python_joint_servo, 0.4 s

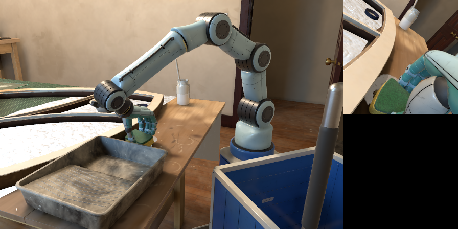R joints -102 13 40 68 -21 103 155, 230 538 808, 13 -15 -98, 64 -74 20, 40, tips 19 21 149, 24 79 150, 4 79 150, -15 74 146, -33 74 130. Camera -740 768 1251, 88 -33 -34, -35 -94 0
arm.servo_j([-1.783, 0.222, 0.693, 1.191, -0.374, 1.800, 2.703])
arm.gripper.move(0.040)
arm.move_thumb(0.019, 0.021, 0.149)
arm.move_index(0.024, 0.079, 0.150)
arm.move_middle(0.004, 0.079, 0.150)
arm.move_ring(-0.015, 0.074, 0.146)
arm.move_little(-0.033, 0.074, 0.130)

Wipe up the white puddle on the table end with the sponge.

arm.servo_j([-1.768, 0.188, 0.708, 1.227, -0.393, 1.775, 2.685])
arm.gripper.move(0.024)
arm.move_thumb(0.018, 0.030, 0.148)
arm.move_index(0.024, 0.074, 0.149)
arm.move_middle(0.004, 0.076, 0.149)
arm.move_ring(-0.015, 0.072, 0.145)
arm.move_little(-0.033, 0.075, 0.130)
